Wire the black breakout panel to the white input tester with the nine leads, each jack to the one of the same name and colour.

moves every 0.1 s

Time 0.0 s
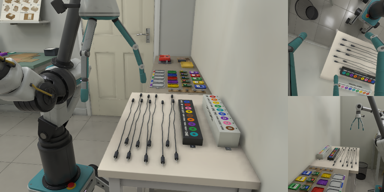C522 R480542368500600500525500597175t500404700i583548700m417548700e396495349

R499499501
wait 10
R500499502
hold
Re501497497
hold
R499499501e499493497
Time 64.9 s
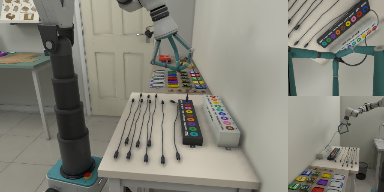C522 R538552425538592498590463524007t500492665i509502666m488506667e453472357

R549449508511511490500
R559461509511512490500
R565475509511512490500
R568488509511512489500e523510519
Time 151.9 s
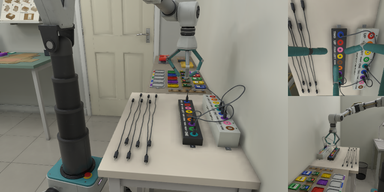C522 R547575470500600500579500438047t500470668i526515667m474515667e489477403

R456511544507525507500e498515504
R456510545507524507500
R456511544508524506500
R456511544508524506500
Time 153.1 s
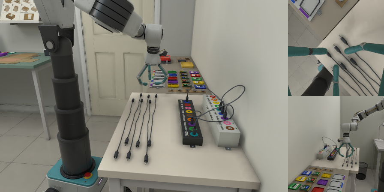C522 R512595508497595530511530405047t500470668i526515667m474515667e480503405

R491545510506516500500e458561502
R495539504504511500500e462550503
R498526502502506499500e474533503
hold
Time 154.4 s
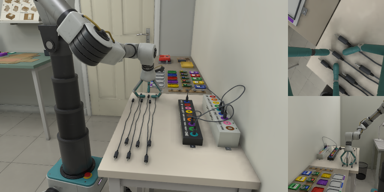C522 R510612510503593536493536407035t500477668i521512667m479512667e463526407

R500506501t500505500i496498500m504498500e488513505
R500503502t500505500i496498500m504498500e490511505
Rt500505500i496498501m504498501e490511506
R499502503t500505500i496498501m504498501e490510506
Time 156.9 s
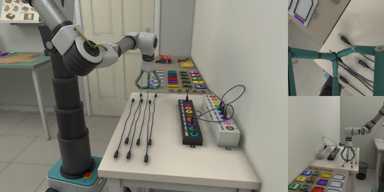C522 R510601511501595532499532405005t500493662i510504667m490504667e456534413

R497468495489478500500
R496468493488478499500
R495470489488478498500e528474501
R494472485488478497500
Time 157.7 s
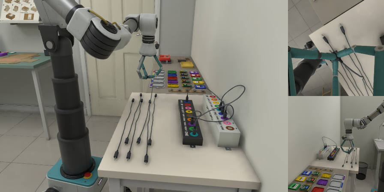C522 R507585500497600507545508411005t500493662i510504667m490504667e470521412

R491486478489478494500
R491486486490478494500
R493488502490478493500
R495492516491478493500e517486519
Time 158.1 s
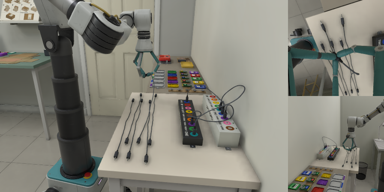C522 R505581494503600497565495424005t500493662i510504667m490504667e473516410

R498496526491478492500e518487527
R500498527493481493500e515489527
R500499521495486495500e510492520
hold
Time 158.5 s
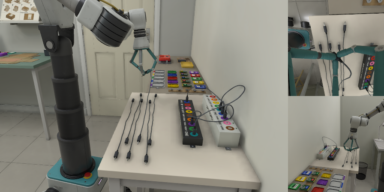C522 R505580501512599490578484440005t500493662i510504667m490504667e478513419

R500499506499497498500
R500499502
hold
hold
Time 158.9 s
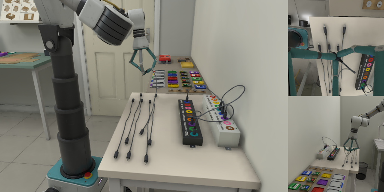C522 R505580502514598490580482442005t500493662i510504667m490504667e479512420

R507500494499498499500
R515500487498496497500
R526500477496493494500
R533501470495491491500
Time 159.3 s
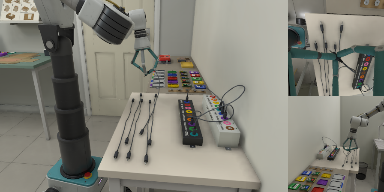C522 R509580499517598489581480445005t500493662i510504667m490504667e479511417

R540502465494489489500e504482474
R545502460493487487500e504479470
R548502458493486487500
R549502456493486486500
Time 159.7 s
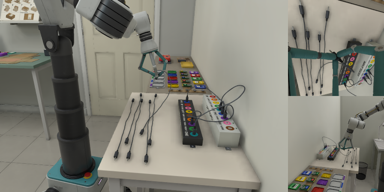C522 R523580487530594485584466457005t500493662i510504667m490504667e480505409

R549502456494486485500
R549503456494485485500e493484465
R550506456495485484500e491485465
R550509457495485484500e489488466
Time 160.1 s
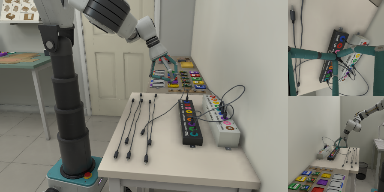C522 R540581473547587485583451473005t500493662i510504667m490504667e478500398

R546516459496485485500e486496470
R542522462497486485500e484503474
R533530470498488487500e484510482
R523534479498490489500
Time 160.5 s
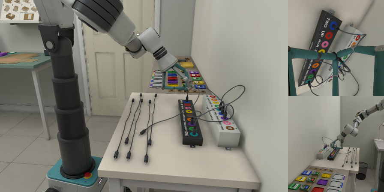C522 R555587461562578490577438487005t500493662i510504667m490504667e474500390

R514533489499493493500
R506528495
R502518499
hold
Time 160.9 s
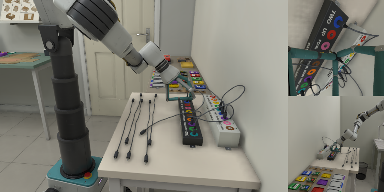C522 R559596458566574493574433492005t500493662i510504667m490504667e471505390

hold
hold
R499500501
hold
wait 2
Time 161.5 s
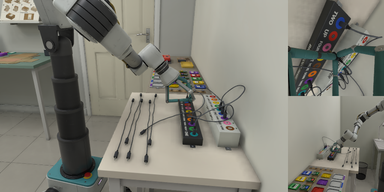C522 R559597458567574494574433492005t500493662i510504667m490504667e471506390

R500501501
R499503501
R499505502
R499506502
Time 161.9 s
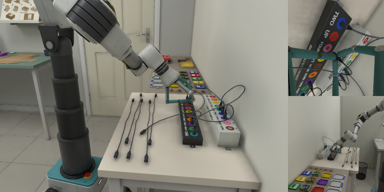C522 R559598458567574493574433492005t500493662i510504667m490504667e470506390

R498506502t500501501m512496493
R498506501
R498505501
R499504501
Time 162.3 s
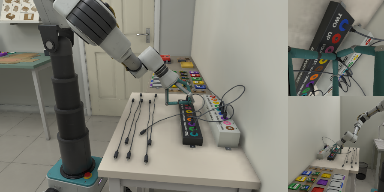C522 R558601458567574494574433492005t500493662i510504667m490504667e470508391

R499503501
R499502501
R498501501
R497500501500500501500e502497499
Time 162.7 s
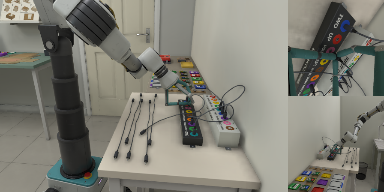C522 R558601458567574494574433492005t500494662i510504667m490504667e470508391

R497499501500500506500e507489499
R497499501501500513500
R498498501501500519500
R498498502502500522500
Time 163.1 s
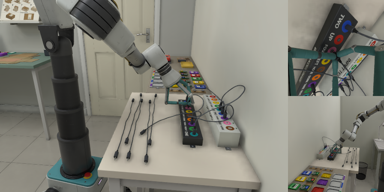C522 R557602458556582494582443491006t500493663i510503667m490503667e473504392

R498497502502500523500t500502499
R498497501502500523500e520472511
R498497501502500523500
R499497502502500522500
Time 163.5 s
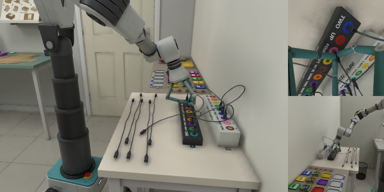C522 R556602458535593496593465490006t500494663i510503667m490503667e479496395

R498499502502500516500
R497502502501500510500
R496505501
R496507502i487496493
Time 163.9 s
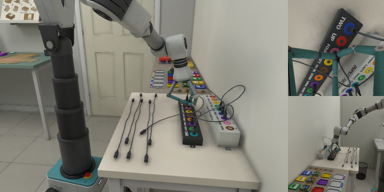C522 R555603458524597497596475490006t500493663i510503667m490504667e482493398

R497509501
R497510501t500502498
hold
hold
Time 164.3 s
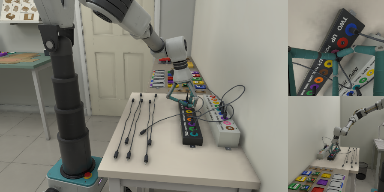C522 R555605458524597497596476490006t500493663i510503667m490504667e482494399

R497504501m512496494
Ri487497494
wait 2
R497503501t500501500i494498498m506498498
R497501501t500499500i500499500m501500500
R497500501i501500500m499500500
R498499501t500498500i501500500m499500500
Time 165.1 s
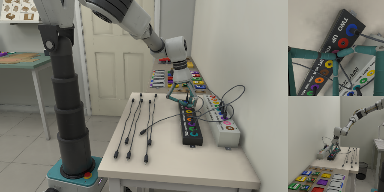C522 R554605458524597498597476490008t500493662i511504667m489505667e481495399

Rt500497500i502501500m498501500
R499497500t500497500i502502500m498501500
R499496500t500490502i508505500m493505500
R500493501t500484504i511508501m489507501
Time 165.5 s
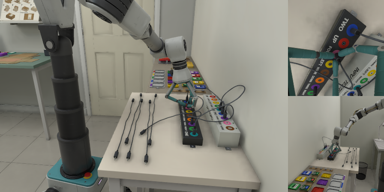C522 R554605458524597497597476490017t500487663i514506667m486507667e481495399

R500487501t500484504i512508501m489508501e502491496
R499479501t500490502e503486493
R497466499t500496501e503479488
R494456497500499500500e501474482
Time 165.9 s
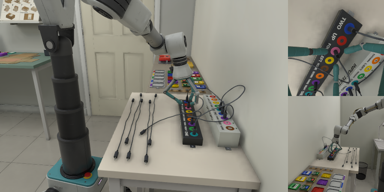C522 R554600458524597497596476490045t500471667i526514668m475515667e482491397

R486448490500496502500i500501500e496467472
R476448482500492504500t500499500e491465464
R468457476500486507500e487467462
R464469473500482509500e485471464
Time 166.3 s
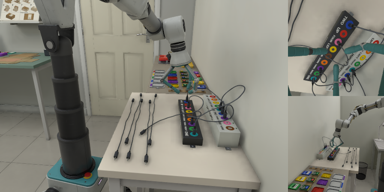C522 R548585454522598499598478496047t500470667i526515668m475515667e480481387

R462481471499478511500e484475468
R462490470498477512500e484480472
R461496470498476512500e485483476
R460501470497476513500
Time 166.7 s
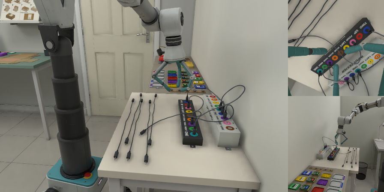C522 R536581444510599502597489520047t500470667i526515668m475515667e475474377

R461502470496476512500
R461504470495476512500
R461506469495476511500
R461508470494476511500
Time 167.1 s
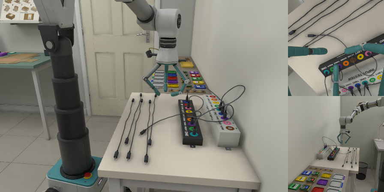C522 R523582434498600498589502545047t500470667i526515668m475515667e471471372

R462510470494476511500
R463514472493476510500e495496494
R466518473492476510500e498501498
R467524474491476509500e501505502
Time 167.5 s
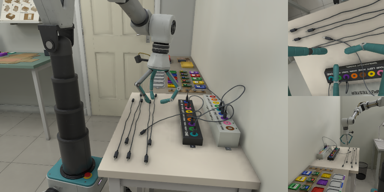C522 R511586425489599490574515565047t500470667i526515668m475515667e469470369

R471529477490476508500e504510506
R476535481490476508500e508516512
R482540486490477507500e510523516
R488543491491478506500e507534517
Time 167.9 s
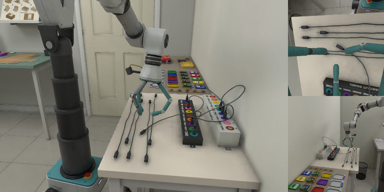C522 R503596417485596477554528580047t500470667i526515668m475515667e471474372

R493541495492482504500e505536517
R495535498494487503500
R498524500
hold
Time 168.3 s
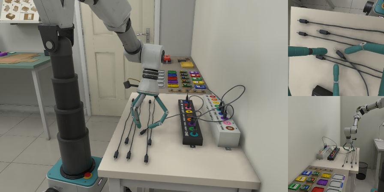C522 R501608415485593468539536585047t500470667i526515668m475515667e473483378

hold
hold
hold
R499499501
R499500501t500502500i498498500m502498500
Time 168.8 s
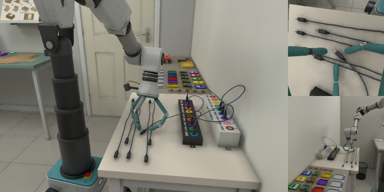C522 R501609415485593467538536585047t500470667i526515668m475515667e473485378

R499504502t500505500i496497500m504497500
R500509504500501499500i496497500m504497500
R500511504t500505500i495498500m504498500
R500512504t500505500i495498500m504498500e495515501
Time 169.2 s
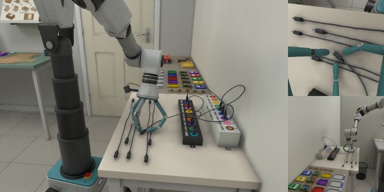C522 R502612415485593467539536585034t500476667i520512668m480511667e473486379

R500508502t500505500i495498500m504498500e493515499
R499505501t500505500i496497500m504498500e491515497
Rt500505500i496497500m504498500
R498502499t500505500i496498500
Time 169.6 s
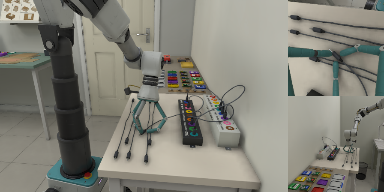C522 R502614416486593467539535585022t500483667i515508667m483509667e471490379

Rt500505500i496498500m504498501
R497501499t500499500i496498500m504499501
Rt500499500i496498500m504498501
Ri496498500m504498501
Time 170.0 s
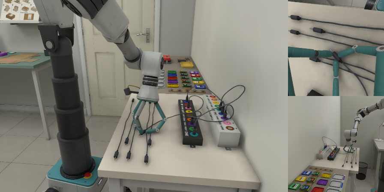C522 R502614415486594467539535585015t500484667i510506667m487507667e470491379

Ri496498500m504498501
Ri499500500m500501501
R497498500t500504498i495497497m505498498
R498494500t500508496i491495494m509496495
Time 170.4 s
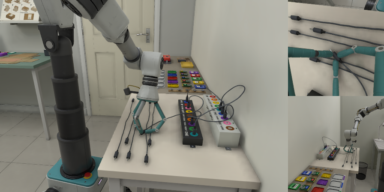C522 R502614415486593467539536585012t500486666i509505667m488506667e470491378

R498488500t500510495i489494493m512494494
R499482501i489494493
R499477501
R499474501
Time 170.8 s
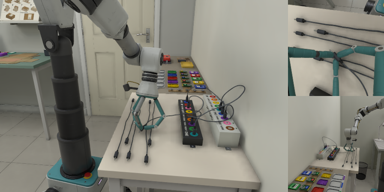C522 R501609415486593467539536585010t500487666i509504667m490506666e470488377

R500479501t500505498i492496496m506497498
hold
Rm506497497
Rt500505497
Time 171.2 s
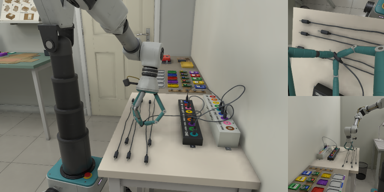C522 R501605415486593467539536585011t500487666i509504667m489506666e470486375

hold
hold
R499487501501502499500
R499473501503505498500
R499456501506509496500
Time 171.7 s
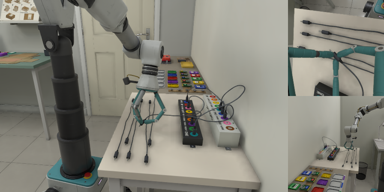C522 R501602415486594468541535585011t500487666i509504667m489506666e469484374

R498443501509512494500e477468467
R498433501511516492500e469462461
R498427501512518491500e463462460
R500424502512519490500i491496495m507497497e460463462
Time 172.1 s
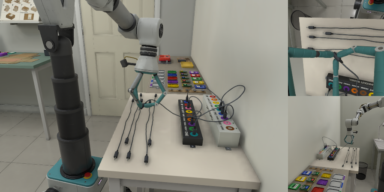C522 R502584416490597480555522580011t500487666i509504667m489506666e461474363

R504424501512519490500t500506496m507496496e461464467
R512425501511518489500i490495494m508496496
R522429500510518489500t500507496i489495494
R534436499509518488500
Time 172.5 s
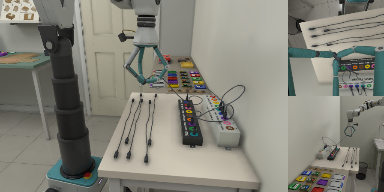C522 R505561417499600494572505569011t500487666i509505667m489506666e450463354

R545445497509518488500
R556456496508518487500
R563466495508518487500e503492501
R567475495507518486500e509496504
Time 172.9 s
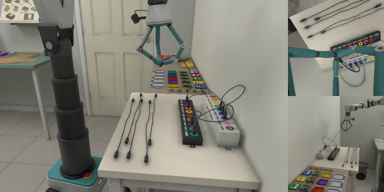C522 R521546416512599502583489554010t500487666i509505667m489506666e448459352

R569480495506518485500
R570484495505518485500
R570486494504517485500
R571491494503517485500m509495495e520509514
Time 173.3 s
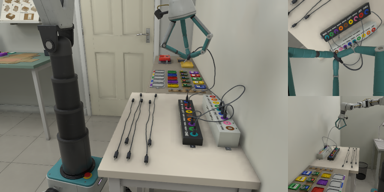C522 R544541414527596504589474536010t500487666i509505667m489506666e453459356

R571498494503517484500t500508496i488494493e522513516
R568510495502517484500e523518518
R564524496501517484500e523527520
R554540496500517483500e520538520
